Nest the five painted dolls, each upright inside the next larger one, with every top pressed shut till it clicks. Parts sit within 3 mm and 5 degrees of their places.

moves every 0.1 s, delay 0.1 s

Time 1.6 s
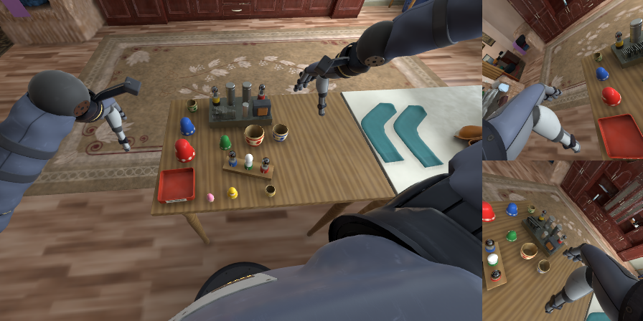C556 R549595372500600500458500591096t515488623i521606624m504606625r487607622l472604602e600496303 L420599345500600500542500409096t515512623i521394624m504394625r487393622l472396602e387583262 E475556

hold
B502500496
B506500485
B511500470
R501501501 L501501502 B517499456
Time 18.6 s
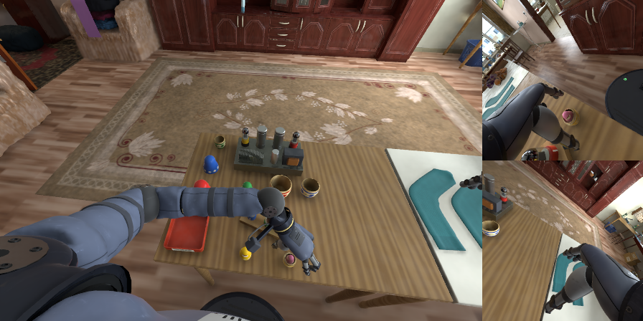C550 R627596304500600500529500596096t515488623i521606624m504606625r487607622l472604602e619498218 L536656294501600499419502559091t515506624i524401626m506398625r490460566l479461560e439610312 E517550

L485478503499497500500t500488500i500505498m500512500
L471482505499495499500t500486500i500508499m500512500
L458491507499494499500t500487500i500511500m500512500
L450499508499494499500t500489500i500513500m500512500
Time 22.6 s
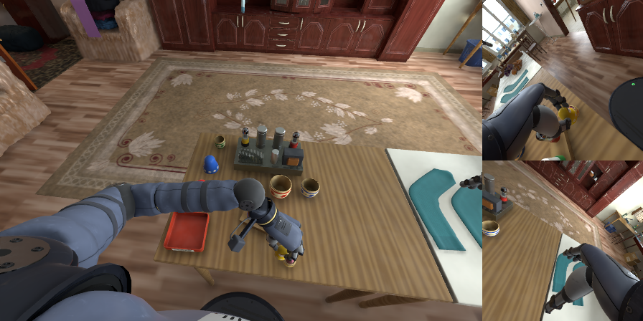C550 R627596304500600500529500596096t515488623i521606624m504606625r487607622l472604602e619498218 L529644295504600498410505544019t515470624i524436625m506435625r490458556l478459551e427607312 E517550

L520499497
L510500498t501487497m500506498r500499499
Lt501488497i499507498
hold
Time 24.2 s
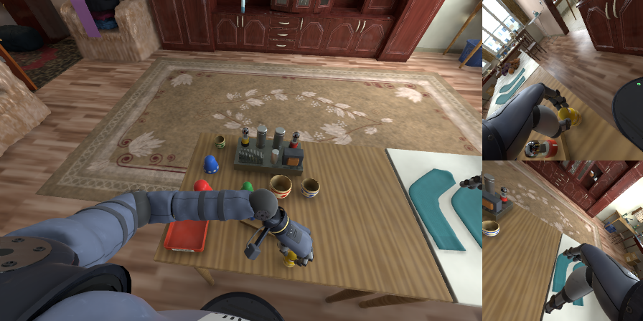C550 R627596304500600500529500596096t515488623i521606624m504606625r487607622l472604602e619498218 L536654294504600498410505544019t515470624i524437625m507435625r490457556l478459551e434612310 E517550

L500505500
L500506500t502486496
L499507500t502483495i498509497m499508497
L499506500t502480494i498511497m499509497
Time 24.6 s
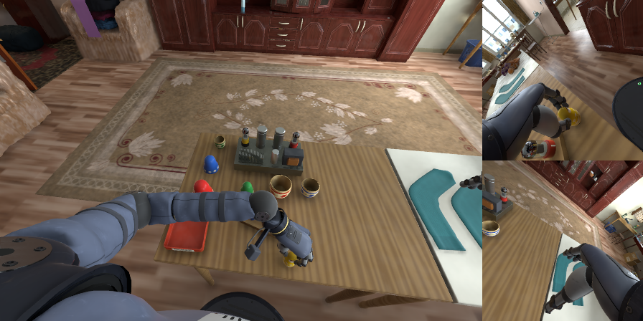C550 R627596304500600500529500596096t515488623i521606624m504606625r487607622l472604602e619498218 L536655294505600498410505544019t515470624i524437625m507435625r490457556l478459551e435612309 E517550

Lt502479493m499510496
Lt503478493
Lt503479493
Lm500509497
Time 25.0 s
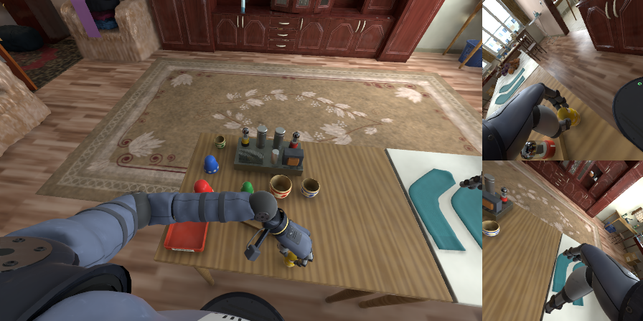C550 R627596304500600500529500596096t515488623i521606624m504606625r487607622l472604602e619498218 L536655294505600498410506544019t515470624i524437625m505436624r490457556l478459551e435612309 E517550

L499496500t502480494
L499484501t502481494i499510497
L499471504500495500500t502483495i499509497m501508497
L496463507500489500500t501489497i499506498m501505498
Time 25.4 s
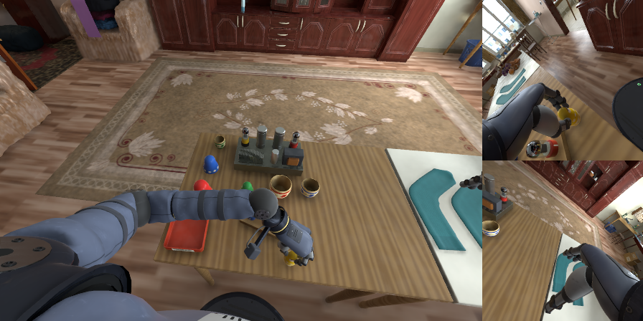C550 R627596304500600500529500596096t515488623i521606624m504606625r487607622l472604602e619498218 L536651294505600498410505543018t515470624i524437625m505436625r490457556l478459551e434611310 E517550

L492458513500486500500t501490497
L489454521500485500500t502488497
L486458530500485500500t502486496i498507498m500506498
L483467536500485501500t502484496i498508498m500507498
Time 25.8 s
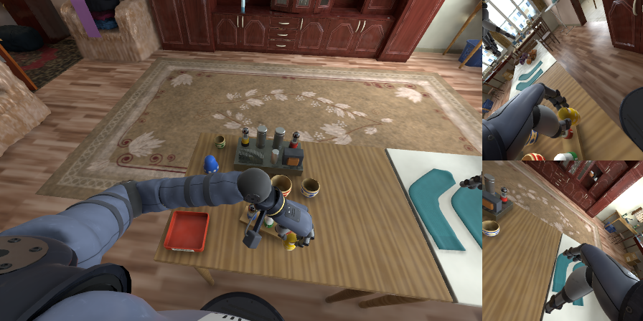C550 R627596304500600500529500596096t515488623i521606624m504606625r487607622l472604602e619498218 L532632302506600499403506523019t515471624i524437625m506435625r490457556l478459551e431607314 E517550

L480479543500485501500t501486496m500506498
L477490547500486500500t501488497i499507498m500505498e474483504
L476496549500486500500t501491497i499506498m500504498
L475498550500485500500t501491498
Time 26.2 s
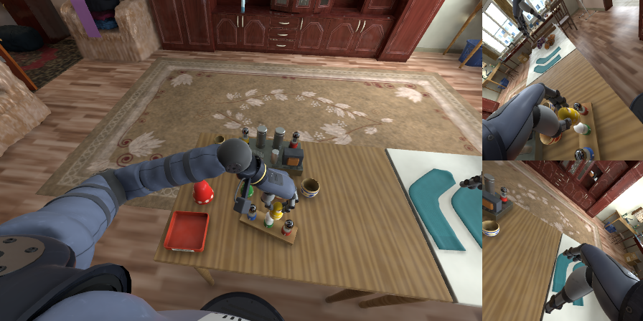C550 R627596304500600500529500596096t515488623i521606624m504606625r487607622l472604602e619498218 L523624321505600500400505501019t515470624i524437625m506435625r490457556l478459551e422600317 E517550

L476498550500485500500m500504499
L476498549500485500500t501489497
L476498550500485500500t501488497
L476498550500486500500
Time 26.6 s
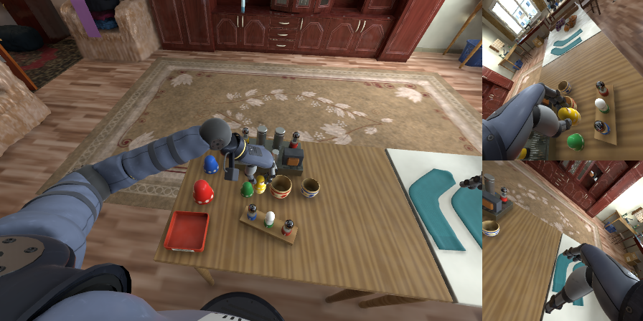C550 R627596304500600500529500596096t515488623i521606624m504606625r487607622l472604602e619498218 L512623342505600501403505478020t515471624i524437625m506435625r490457556l478459551e413595316 E517550

L476498549501486500500t501489497
L476498550501485500500
L476498550500485501500
L476498549500485501500
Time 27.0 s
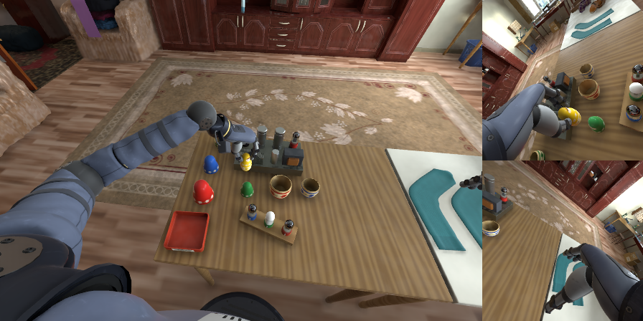C550 R627596304500600500529500596096t515488623i521606624m504606625r487607622l472604602e619498218 L502623365505600502410505457020t515470624i524437625m506435625r490457556l478459551e409592316 E517550

L476498549501485500500t502488497i499507498m500506498
L476499549501485500500t502486496i499508498
L476501549501485500500
L476503549501485500500
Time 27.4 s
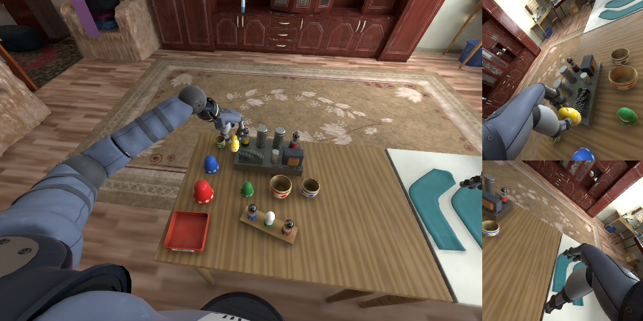C550 R627596304500600500529500596096t515488623i521606624m504606625r487607622l472604602e619498218 L491622386504600502422505438019t516470624i524437625m507435625r490457556l478459551e411589319 E517550

L477511548500485501500
L479520545500486500500
L481525541501486500500t501488497i498507498
L482525537501485501500
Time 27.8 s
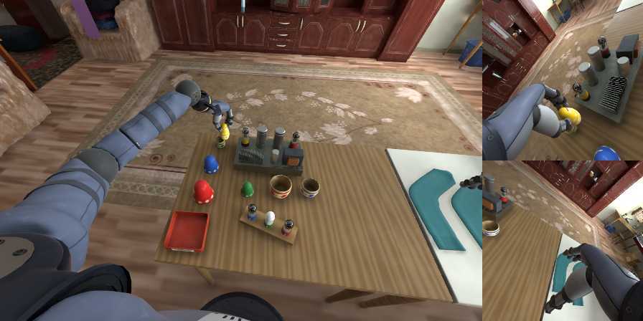C550 R627596304500600500529500596096t515488623i521606624m504606625r487607622l472604602e619498218 L481628406504600503437504423019t516470624i524437625m507435625r490457556l478459551e417588322 E517550

L485521530501485501500
L489517524501485500500m499505498
L494510514501490500500
hold
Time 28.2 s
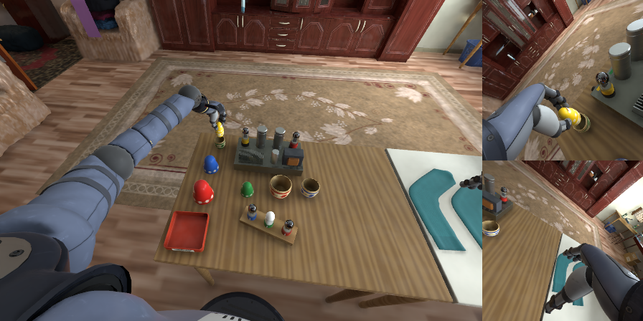C550 R627596304500600500529500596096t515488623i521606624m504606625r487607622l472604602e619498218 L475637419503600503455504411019t515471624i524437625m506436625r490457556l478459551e425589325 E517550

L501500500t501490498i499506498m500504499
L500500500501500501500t501492498i499505498m501503499
hold
hold
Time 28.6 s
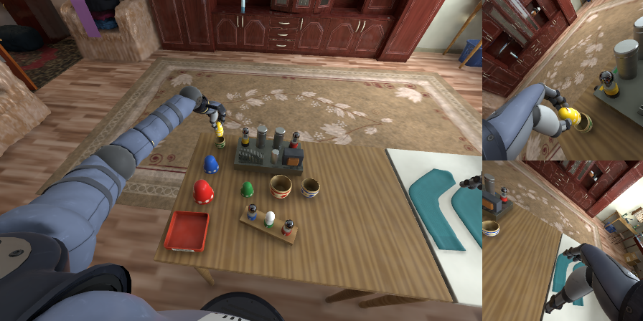C550 R627596304500600500529500596096t515488623i521606624m504606625r487607622l472604602e619498218 L475637419502600504456505410020t515471625i524437625m506436625r490457556l478459551e426589325 E517550

L501500499i499505499
Lt501490498
L499506499
L498514499t501490497
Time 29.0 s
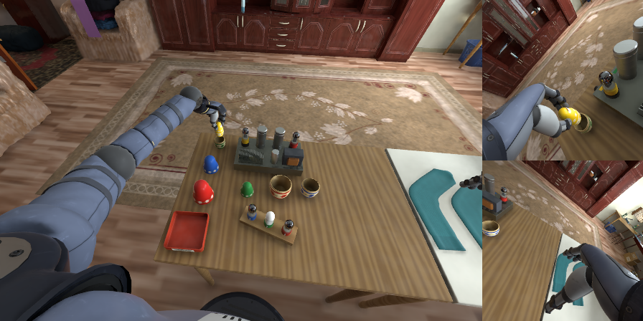C550 R627596304500600500529500596096t515488623i521606624m504606625r487607622l472604602e619498218 L475637419502600505456505410020t515471625i524437625m506435625r490457556l478459551e425589325 E517550

L499524499t501491498
L500529500t501492498
L500528500
L500522500
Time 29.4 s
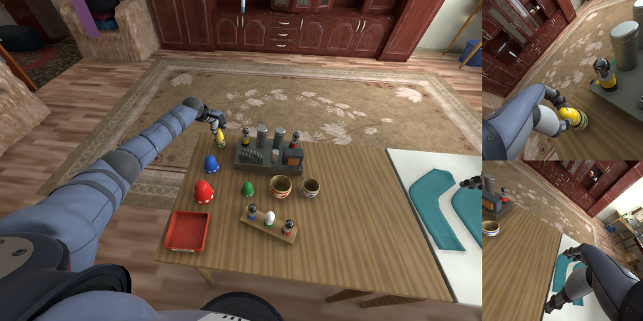C550 R627596304500600500529500596096t515488623i521606624m504606625r487607622l472604602e619498218 L474648419502600504456505410020t516471624i524436625m506435625r490457556l478459551e428592324 E517550

L499515500m500503499
L500508500t500493498i499504499
L500504500t500497499i500502499m500501499
L500502500t500501500i500499500m500499500
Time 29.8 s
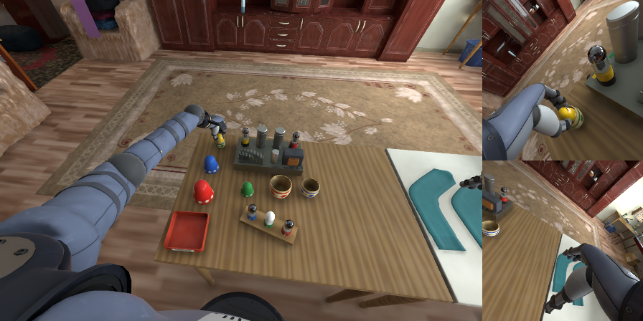C550 R627596304500600500529500596096t515488623i521606624m504606625r487607622l472604602e619498218 L474654419502600504456505410020t515471624i524436625m506435625r490457556l478459551e430594324 E517550

Lt500502500i500498500m500498500
Lt500503500i500497500m500497500
Lt500504500i500496500m500496500
Lt500505500i500494500m500495500r500501504l500500502
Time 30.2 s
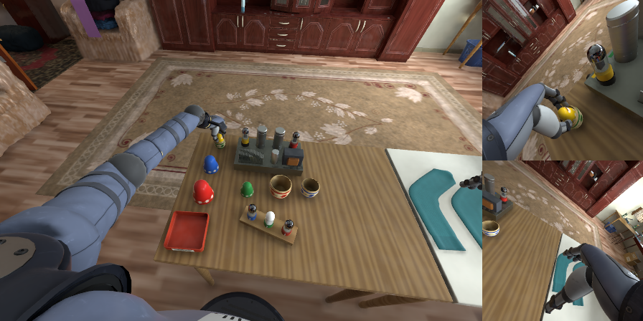C550 R627596304500600500529500596096t515488623i521606624m504606625r487607622l472604602e619498218 L474654419502600504456505410026t515474624i524434625m506432625r490457556l478459551e431594324 E517550

L500500500r500501503l500501503
Lt500502500i500498500r500502506l501502506
L500495500t500506500i500494500m500494500r500501504
L500488500t500506500i500494500l500500503
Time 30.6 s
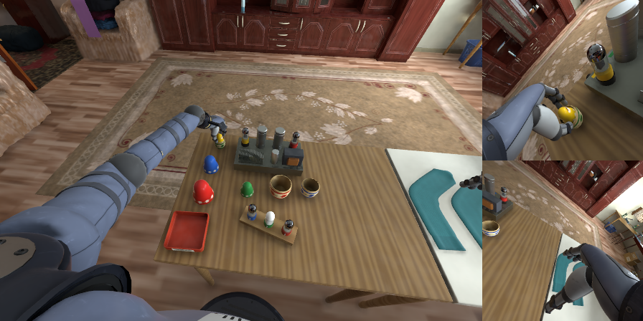C550 R627596304500600500529500596096t515488623i521606624m504606625r487607622l472604602e619498218 L474654419502600504456505410035t515478624i524429625m506428625r490459561l478460556e431594324 E517550

L499481500r500500502l500500502
L500477499r500500502e489491502
L503474494r500500502
L507474486r500500502l501500501
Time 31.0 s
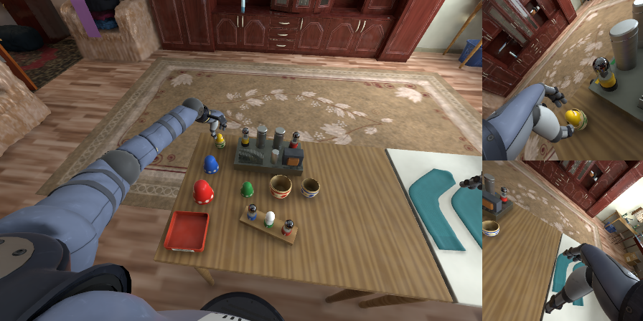C550 R627596304500600500529500596096t515488623i521606624m504606625r487607622l472604602e619498218 L474645419502600505456505410046t515484624i524423625m506423625r490459564l478461558e427592324 E517550

L513477474499500500500
L518480464
L520483458r500500501
L521486456
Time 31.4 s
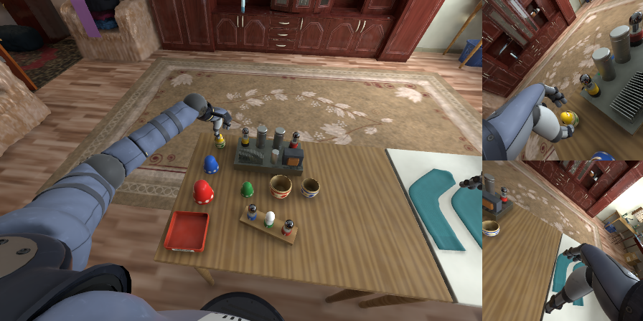C550 R627596304500600500529500596096t515488623i521606624m504606625r487607622l472604602e619498218 L481636406502600504456505410046t515484624i524423625m506423625r490459565l479461559e419592321 E517550

L522491456
L522496456
L522500455
L522503455
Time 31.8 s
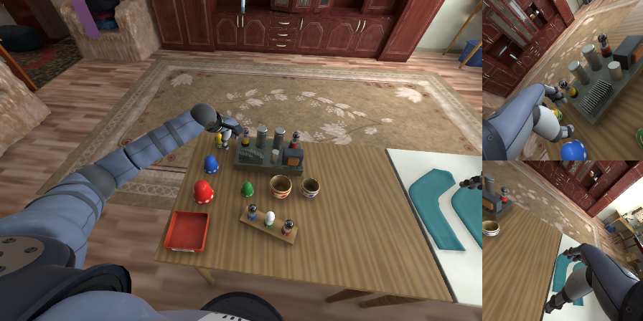C550 R627596304500600500529500596096t515488623i521606624m504606625r487607622l472604602e619498218 L490632387502600505456505410046t515484624i524423625m506423625r490459566l479461559e414595316 E517550

L522508456
L521513457498500500500
L519517461e506512492
L517521467
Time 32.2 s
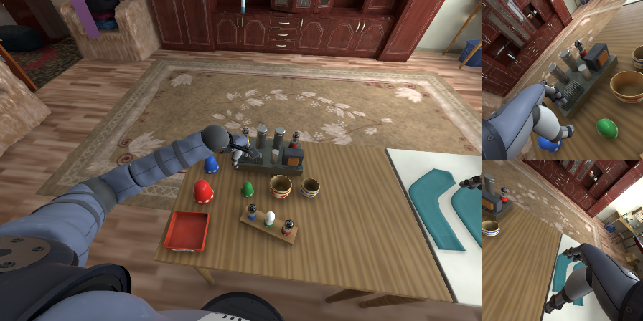C550 R627596304500600500529500596096t515488623i521606624m504606625r487607622l472604602e619498218 L500636368502600503457504410046t515484624i524423625m506423625r490459566l479461559e415601312 E517550

L514520473
L511516478
L507509487
hold
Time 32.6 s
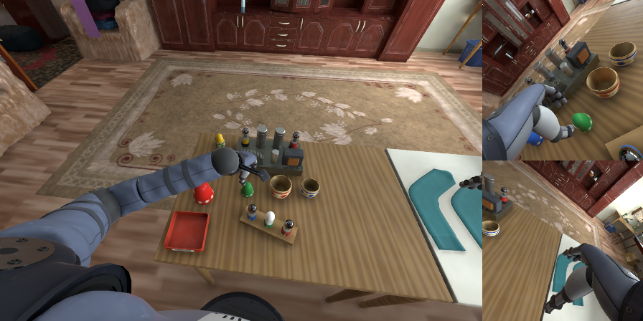C550 R627596304500600500529500596096t515488623i521606624m504606625r487607622l472604602e619498218 L505644357502600503456503410046t515484624i524423625m506423625r490459566l479461559e417607308 E517550

hold
L499500500
L499501500
L500506500500500501500
L499514500
